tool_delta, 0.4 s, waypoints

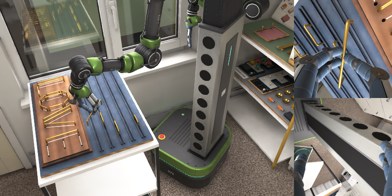R 265 843 1433, 34 71 -61, 72 -62 -32, 126, tips 0 -75 146, 12 74 147, -12 74 147. L -292 867 903, 30 95 -9, -90 32 29, 1, tips 0 9 145, 12 -8 147, -12 -9 147. Base. Camera 1754, -3 67 75, 100 5 0

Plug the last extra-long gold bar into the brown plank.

R500500500 L597596466500527580499t500490496i500509497m500509496 B500500500
